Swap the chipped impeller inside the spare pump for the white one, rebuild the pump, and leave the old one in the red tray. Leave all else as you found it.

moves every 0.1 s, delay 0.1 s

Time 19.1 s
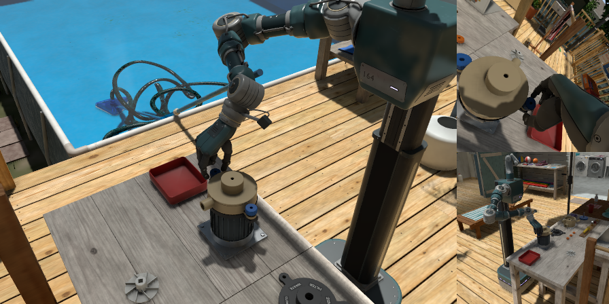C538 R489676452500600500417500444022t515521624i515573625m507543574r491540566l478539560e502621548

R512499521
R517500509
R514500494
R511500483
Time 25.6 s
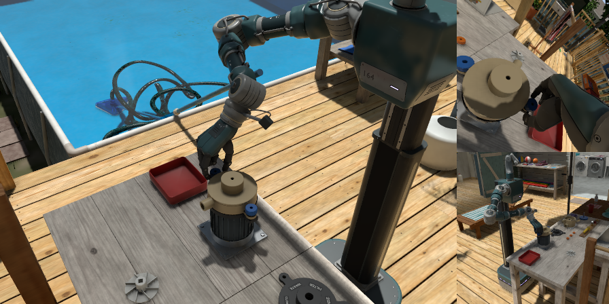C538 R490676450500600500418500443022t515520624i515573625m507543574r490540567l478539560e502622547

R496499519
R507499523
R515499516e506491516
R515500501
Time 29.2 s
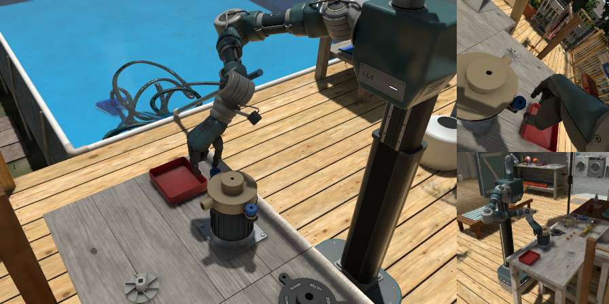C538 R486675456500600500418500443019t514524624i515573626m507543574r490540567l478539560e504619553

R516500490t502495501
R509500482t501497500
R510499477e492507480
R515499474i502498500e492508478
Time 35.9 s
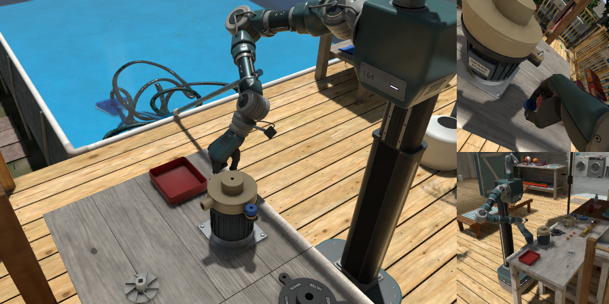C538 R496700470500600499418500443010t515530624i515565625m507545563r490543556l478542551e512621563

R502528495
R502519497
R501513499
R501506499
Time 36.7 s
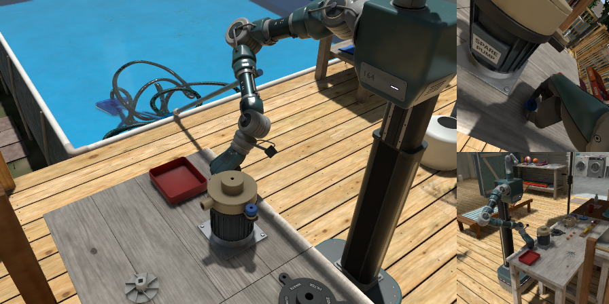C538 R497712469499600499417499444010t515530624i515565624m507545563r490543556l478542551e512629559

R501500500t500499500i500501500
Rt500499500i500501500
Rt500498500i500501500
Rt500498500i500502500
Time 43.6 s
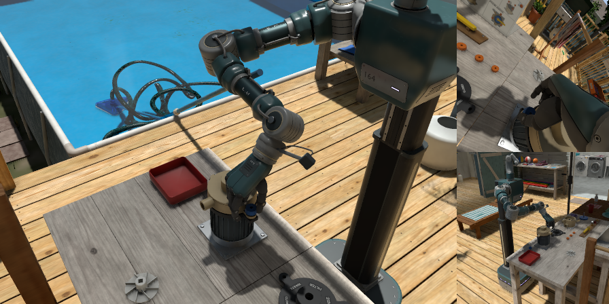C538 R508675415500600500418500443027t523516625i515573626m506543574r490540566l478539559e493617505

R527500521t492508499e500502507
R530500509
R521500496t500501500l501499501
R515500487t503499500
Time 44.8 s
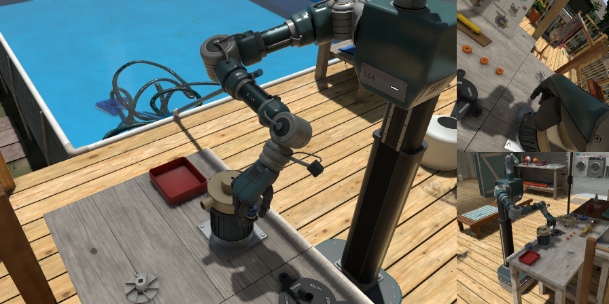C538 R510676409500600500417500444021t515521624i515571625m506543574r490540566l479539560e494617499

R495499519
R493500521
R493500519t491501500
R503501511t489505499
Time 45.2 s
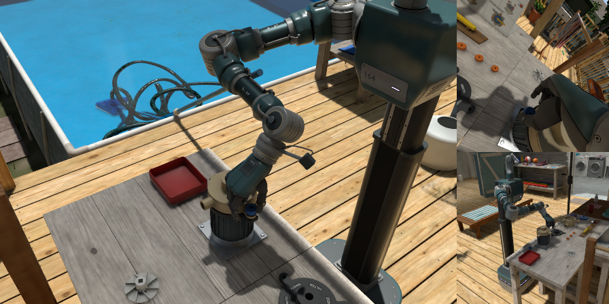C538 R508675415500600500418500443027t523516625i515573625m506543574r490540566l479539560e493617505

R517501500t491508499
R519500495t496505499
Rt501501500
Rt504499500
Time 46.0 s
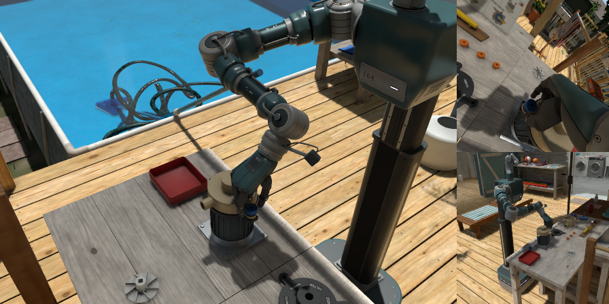C538 R512676417500600500417500444022t515521624i515573625m506543574r490540566l479539560e493618505

R499500509e498495510
R505500515
R513499516
R515500507
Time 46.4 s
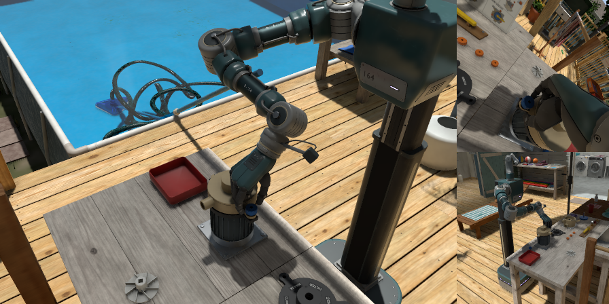C538 R512676420500600500417500444022t515520624i515573625m506543574r490540566l479539560e493617508

R514500495
R515500486i501493500
R517500483i502491500
R518500482i503486499
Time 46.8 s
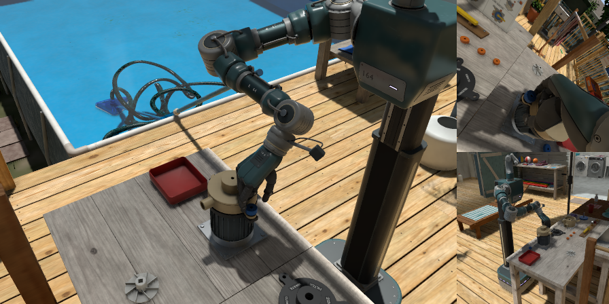C538 R515675421499600500417499445028t515520624i513583626m506543574r490540566l479539560e494619505

R513500483i503483499
R490499479i502487498e500495488
R469499475i500501500e498491494
R468499486i499505501e497492503
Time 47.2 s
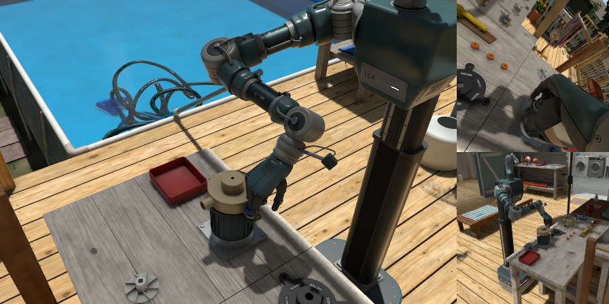C538 R519675413500600500417500444020t515520624i516568625m506543574r490540566l479539560e495619498

R482500502
R492500515
R495499518
R493500520t495499501
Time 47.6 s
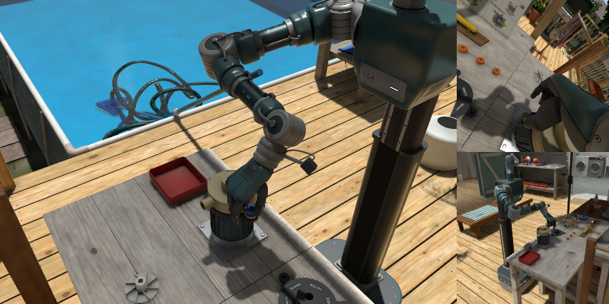C538 R509675411500600500417500444022t520521624i515573626m506543574r490540566l479539560e494617501

R493500522t491501501
R508501524t488505500
R526500521t491508499e500502507
R530500509t494504499
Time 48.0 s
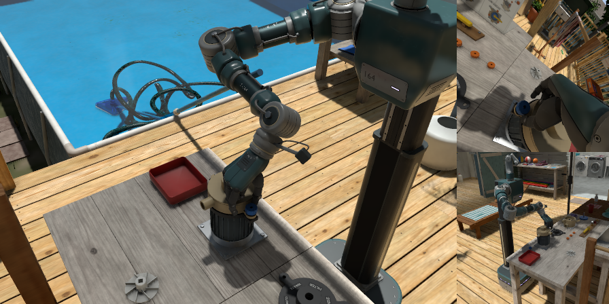C538 R510676421500600500417500444023t515520625i515573626m506543574r490540566l479539560e493618509

R520500496t500501499
R515500487t503499500i500495499
R517500483i502492499
R519500482i503488499
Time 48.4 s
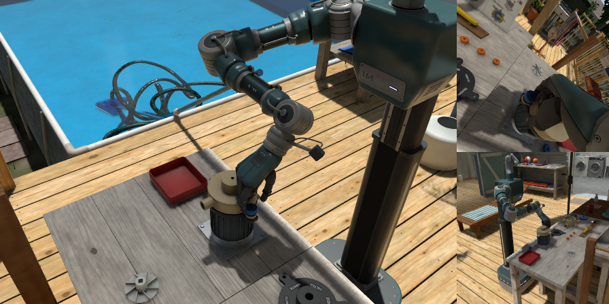C538 R515675421499600500417499445026t513522624i513582626m506543574r490540566l479539560e493619506

R513500483t501499500i503484499
R490499479i502487498e501496489
R469499475i500499500e498491495
R469499486i499504501
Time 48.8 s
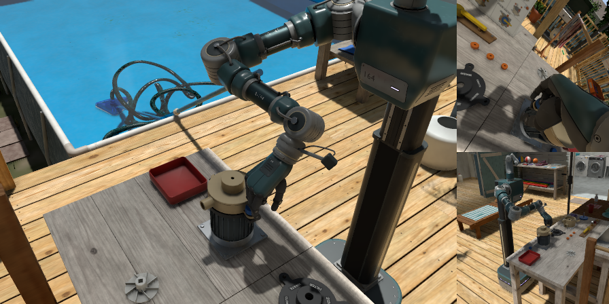C538 R518675413500600500417500444021t514520624i516568625m506543574r490540566l479539560e495620498

R482500502i499505501
R491499514
R494499519
R493500521
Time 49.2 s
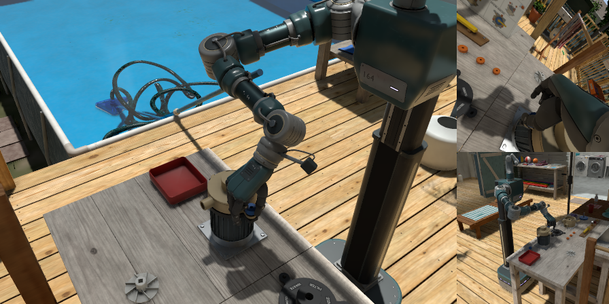C538 R509675412500600500417500444023t522520624i515573625m506543574r490540566l479539560e493617503

R494500522t490501500
R508500523t489506499
R526500521t491508499e500502507
R530501509t495503499
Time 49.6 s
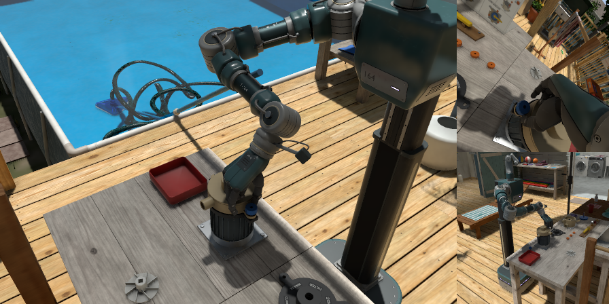C538 R508675420500600500417500444024t516519625i515573625m506543574r490540566l479539560e493617509

R521500496t500501500
R515500487t503499501
R517500483i502491500
R518500482t502499500i503487499
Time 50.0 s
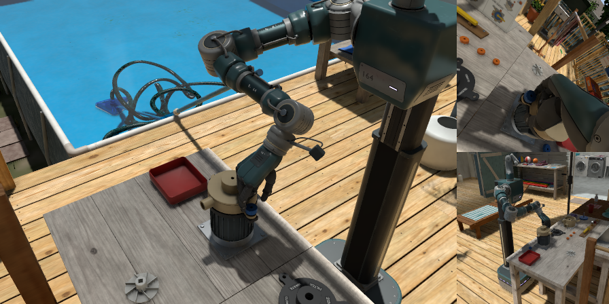C538 R515675421499600500417499445026t513522624i513582626m506543574r490540566l479539560e493619506

R513500483i503484499
R491499479i502488499e501496489
R469499475i499500500e499491493
R468499486i499504500
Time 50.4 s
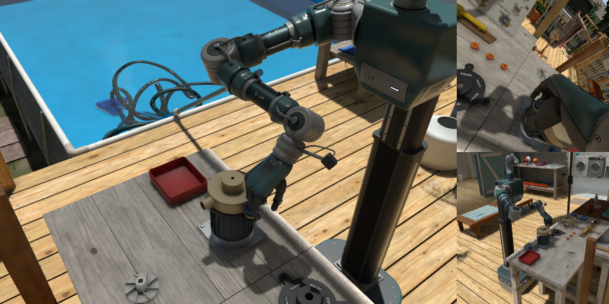C538 R518675413500600500417500444020t515521624i516568625m506543574r490540566l479539560e495620498

R481500502i499505500
R492499514
R495499518
R493500521
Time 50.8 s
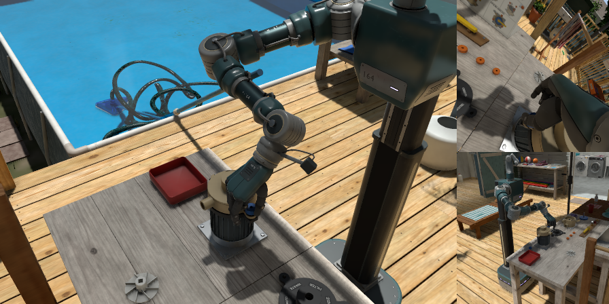C538 R509675411500600500417500444022t520521624i515573625m506543574r490540566l479539560e494618501

R493500522t491500500
R508501524t488504499
R526500521t490508499e500502508
R530500509t495504499
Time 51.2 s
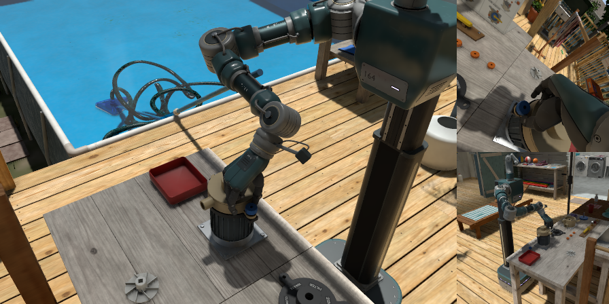C538 R508675420500600500417500444025t516518625i515573625m506543574r490540566l479539560e493618509

R520500496t500503500i500496500
R515500487t504512498i502484498m500500498r500501498l500501498
R517500483t505522495i505471494m500500497r500500497l501500497
R519500482t505524492i506465491m500500497l501500497
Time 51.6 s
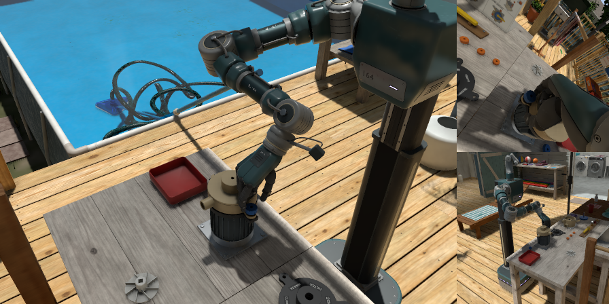C538 R515675420499600500416499445019t514528623i513581626m506543573r490540565l479539559e494619503

R516501486t503515494m500500497r500500497l501500497
R494500498t499479505i498507502m500500502r500500502l500500502
R473499505i497519505m500500502r500500502e494491520
R474500507m500500502e495491518
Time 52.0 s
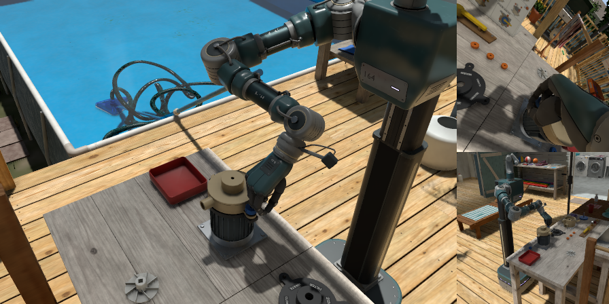C538 R519675415499600500417500444000t517540620i517556621m506543571r490540563l479539557e495620500

R488500504i499508501m500500502r500501502
hold
Ri500501500
Ri500499500
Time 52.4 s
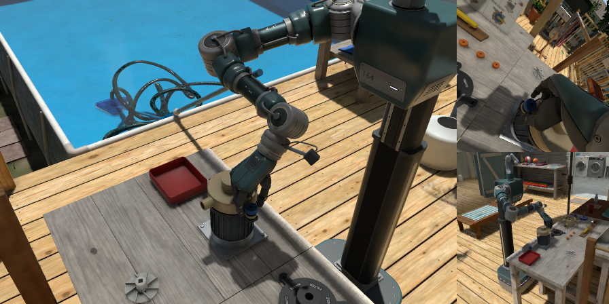C538 R512675417500600500417500444023t515521624i515574626m506543574r490540566l479539559e493618505

hold
R500500502
R499501506
R503501512
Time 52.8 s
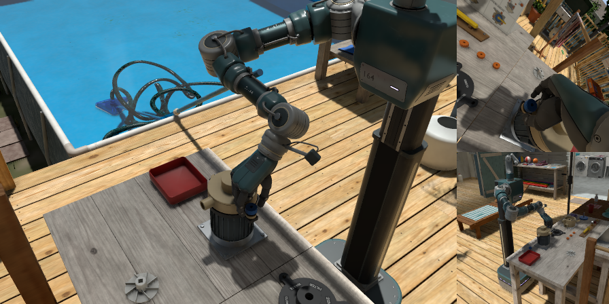C538 R512675417500600500417500444023t515520624i515573626m506543574r490540566l479539559e493618505

R511500517
R516499512
R514500500
R514500490i500494499
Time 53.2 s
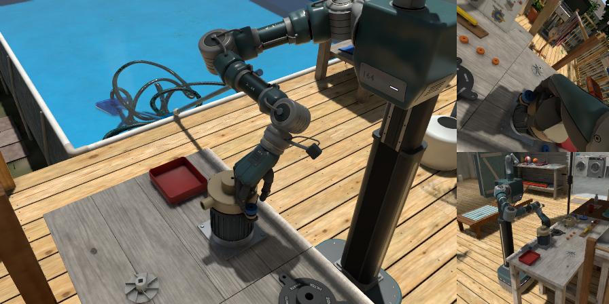C538 R514675423499600500417499444026t515520624i514580626m506543574r490540566l479539559e493619508

R516500485i502490499
R518500482i503487499e503502479
R518500482i504483499e503501479
R503500481i502483498e501497485
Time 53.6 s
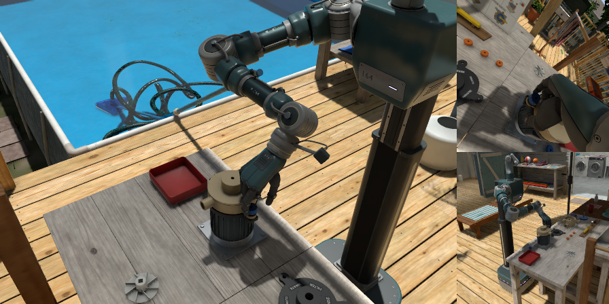C538 R518675418500600500417499444027t515520624i514583626m506543574r490540566l479539559e494620502

R477499476i500496500
R466499480i499503501
R474499494i499505501
R487499509i499504500
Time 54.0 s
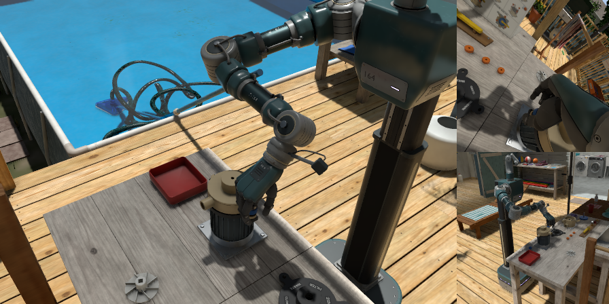C538 R512675410500600500417500444021t515520624i516569625m506543574r490540566l479539559e495619498

R494499516
R494500519i500501500
R492500521t493500500
R500500523e497496521
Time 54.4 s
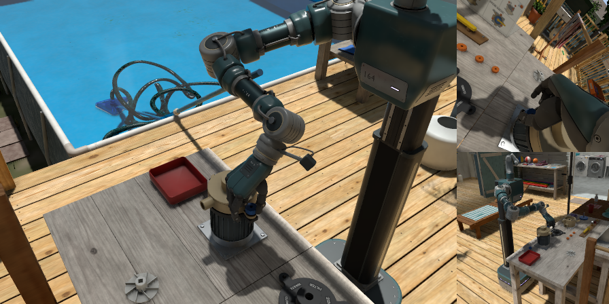C538 R509675414500600500417500443025t523518625i515573625m506543574r490540566l479539559e494618504

R519501524t490507499e499500512
R530500515t495505499
R525500501t497502499
R516500491t501500500
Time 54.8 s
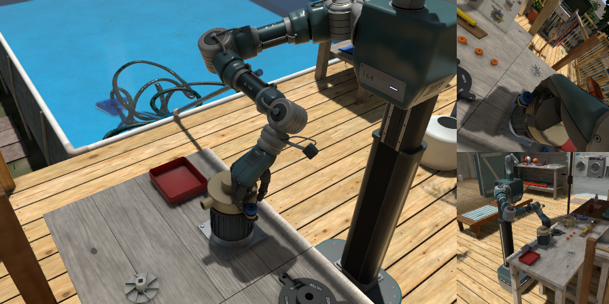C538 R513675423500600499417499444024t513521624i515576626m506543574r490540566l479539559e493618509

R516500485i501492500
R518500482t502499501i502489500
R518500483i503484499
R503500482t501500500i503484498
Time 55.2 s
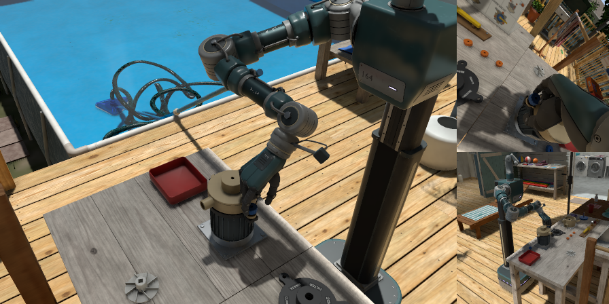C538 R518675418499600500417499444027t514521624i513583626m506543574r490540566l479539559e494620502

R478499476i501494499e500493491
R467499479i500503501e498490497
R474499494i499505501
R487500509
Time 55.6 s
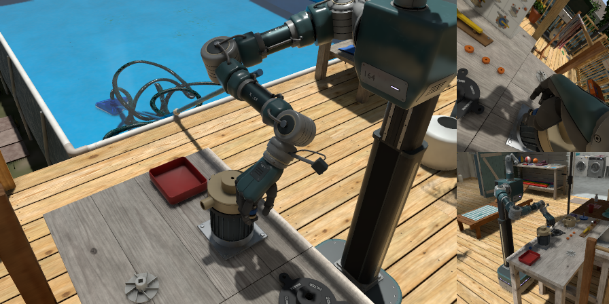C538 R511675409500600500417500444021t515521624i516571625m506543574r490540566l479539559e494618499

R494499517
R494499520
R492500521t492499500
R500500522
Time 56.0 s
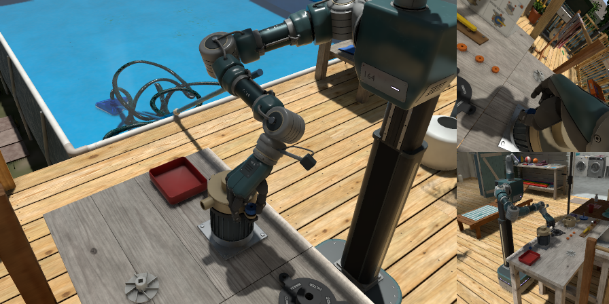C538 R509675414500600500418500443025t523518625i515573625m506543574r490540566l479539559e493618504

R519501523t490507499e499500512
R530500515
R525499501t498502500
R516500491t502500500
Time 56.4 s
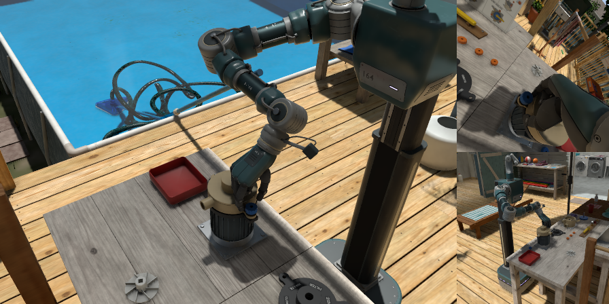C538 R513675422500600499417499444024t512520624i515576626m506543574r490540566l479539559e493618509

R516500485i502492499
R518500483i502489499
R518500483t501500500i503484499
R503500481i503484499
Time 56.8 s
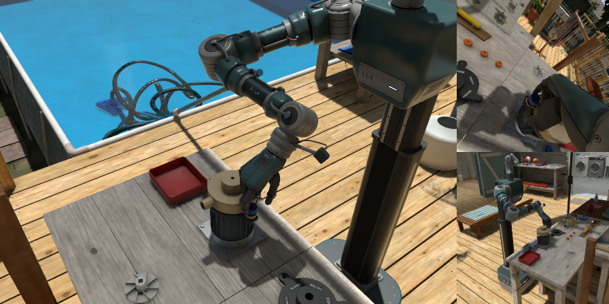C538 R518675418499600500417499444027t514521624i514582625m506543574r490540566l479539559e494620502

R477499475i501496500e500495491
R466500480i499503500e497491500
R474499494i499505501
R488500510
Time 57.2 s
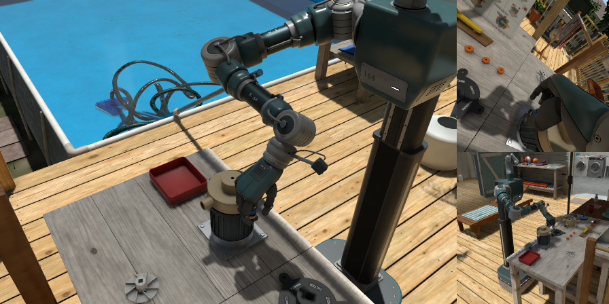C538 R511675409500600500417500444021t515521624i516571625m506543574r490540566l479539559e494618499

R494498516
R494499519
R492500520t494501500
R500501522t491504500
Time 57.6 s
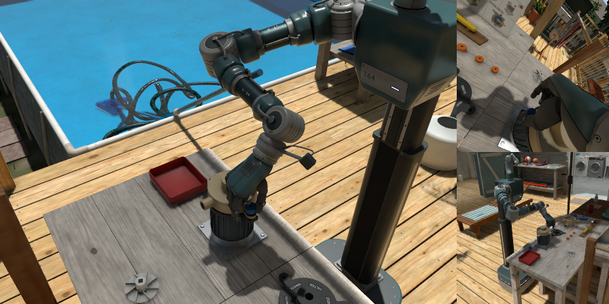C538 R509675414500600500418500443027t522516625i515573626m506543574r490540566l479539559e493618504

R519501522t494508499e500501511
R531501515t497504500
R525500502t497502500
R516500491t501500500
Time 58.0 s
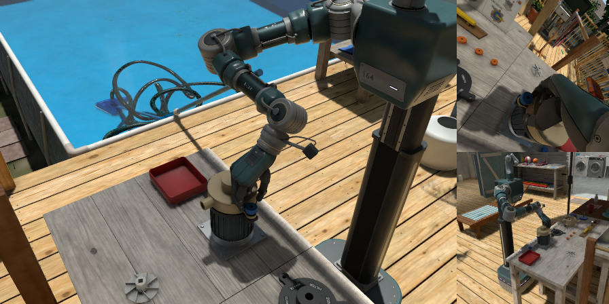C538 R513675422500600499417499444023t513521624i515575626m506543574r490540566l479539559e493618509

R516500485t502499500i501493499
R518500483i502489499
R516501485t501499500i502485499
R501500493500504500500i501487499
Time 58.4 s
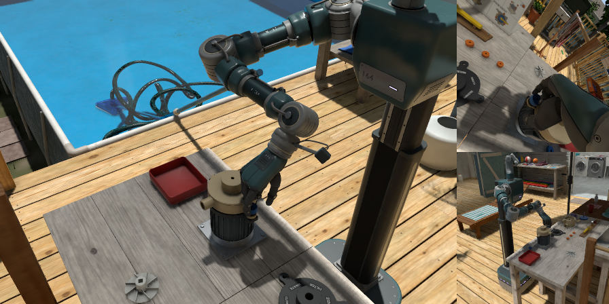C538 R518675417500600500417499444025t514521624i515580626m506543574r490540566l479539559e494620502

R478499502500511500500i500498500e498496504
R471500507500513500500i499503500
R483500505500508500500
R497500501i499502500
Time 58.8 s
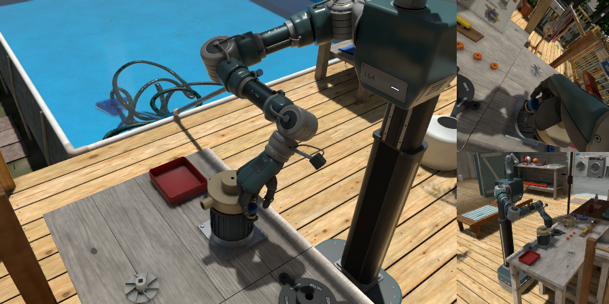C538 R513675417500600500412500453021t515521624i515571625m506543574r490540566l479539559e494620501

Ri500501500
hold
hold
Rt500503500i500498500
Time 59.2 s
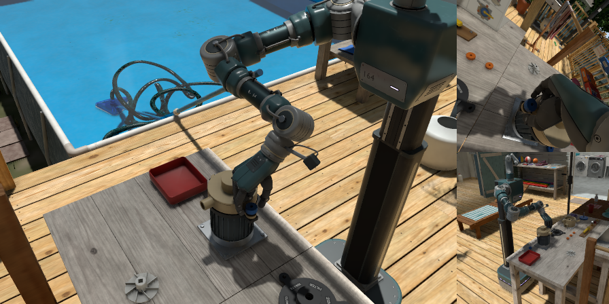C538 R512675417500600500410500455022t515521624i515573625m506543574r490540566l479539559e494620502

R501500500t500505500i500493500
Rt500505500i500490500
R502499500t500505500i500496500
Rt500504500i500496500
Rt500504500i500501500
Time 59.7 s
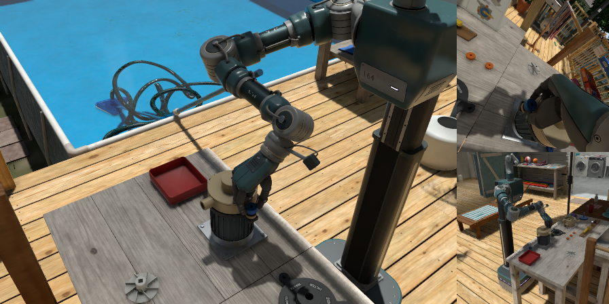C538 R512675417500600500410500455014t515526624i515566625m506543574r490540566l479539559e494620502

Rt501506498i501492498m500500499r500500499
R501498499500497500500t501513496i502484495m500500497r500500497l500500498
R501498499500478500500t502518494i503479493l501500497
R502498500500459500500m500500497r500500497e493482534
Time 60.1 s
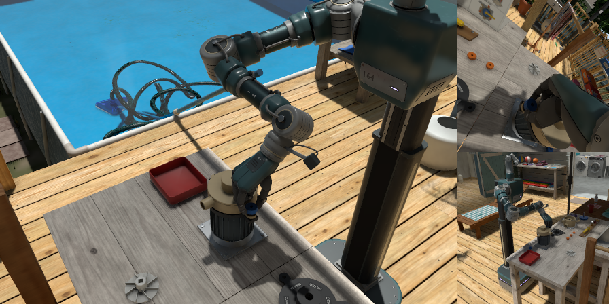C538 R512675417500600500412500452011t515528624i515565625m506543572r490540564l479539558e494620502

R502495501499462500500t502519494m500500497r500500497l501501497
R502492500499477500500t498518494m500500497r500500497
R503489498t495517495i503480494m500500497r500500497l500500498
R503487498500500500500m500500497r500500497l500500498
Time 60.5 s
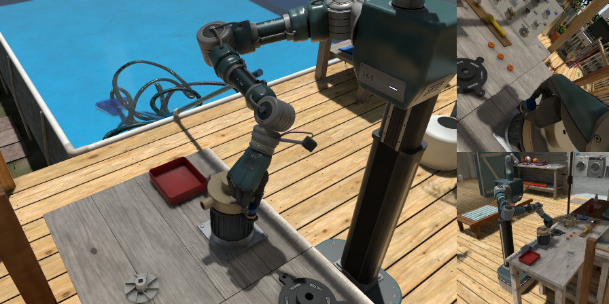C538 R512673417500600500442500419009t516530624i515565625m507543568r490540560l479540554e492614513

R503490497500509500500
R504493495500514500500t501518494m500500497r500501497l500501498
R504496495500511500500
hold
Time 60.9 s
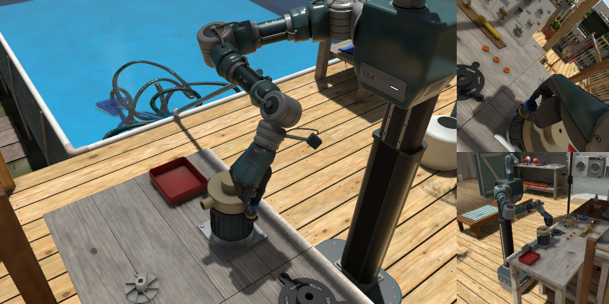C538 R513670416500600500432500427010t514529624i515564625m507543565r490541558l479540552e492614510

R502499500t503518494m500501498r499501499l500501499
hold
R501500499
R497501493500502500500m500501499r500502499
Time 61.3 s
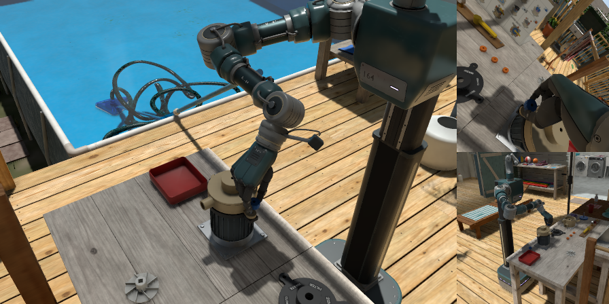C538 R513669416500600499431499428010t515529624i515564625m507544563r490542556l478541551e492614508

R492504485500503500500
R485514475500505500500e503505480
R479525466500507500500e506509471
R476532462500508500500
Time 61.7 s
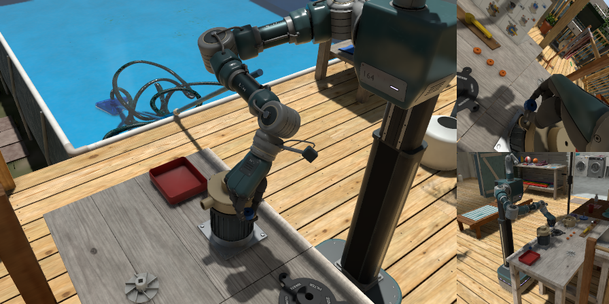C538 R507675407500600500426500433011t515529624i515564625m507545562r490543556l478542551e493616500

R476535463500508501500
R478540467500507501500
R481543470499506501500
R485548476499505500500e517522475
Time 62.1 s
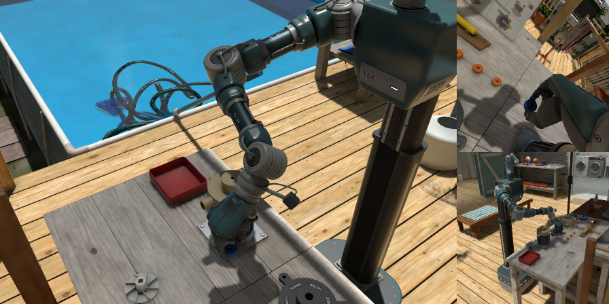C538 R498689394500600500420500440011t515529624i515564625m507545562r490543556l478542551e497622490

R490549483499504500500e517522478
R495543491e515520485
R498533496e512517491
R500523499
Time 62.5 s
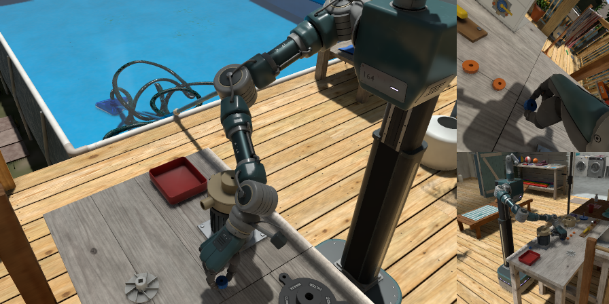C538 R494707388500600500418500443011t515529624i515564625m507545562r490543556l478542551e504631482

R501516500
hold
R501502500
hold
